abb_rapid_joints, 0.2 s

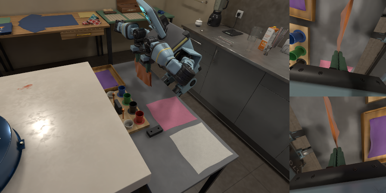R joints 146 7 -80 103 112 -98 9, 382 36 961, 2 -1 -100, 100 1 2, 2. L joints 145 50 -77 126 116 -105 -8, 382 201 963, 1 1 -100, -100 -1 -1, 2. Torso joints 263. Base. Camera 936 1087 1604, -40 -65 -65, -88 47 7
T_ROB_R: MoveAbsJ [145.7,7.4,-79.7,103.3,111.5,-98.0,8.8], vmax, fine, tool0;
T_ROB_R: g_MoveTo 1.8;
T_ROB_L: MoveAbsJ [144.6,49.6,-76.6,126.5,116.2,-104.6,-8.0], vmax, fine, tool0;
T_ROB_L: g_MoveTo 1.9;
Set_torso [263.4];
Set_base [0.0,0.0,0.0];

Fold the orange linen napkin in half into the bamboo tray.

T_ROB_R: MoveAbsJ [145.0,12.7,-79.1,106.6,111.2,-99.4,6.9], vmax, fine, tool0;
T_ROB_R: g_MoveTo 0.0;
T_ROB_L: MoveAbsJ [144.3,43.5,-77.0,123.5,114.8,-103.5,-5.2], vmax, fine, tool0;
T_ROB_L: g_MoveTo 0.0;
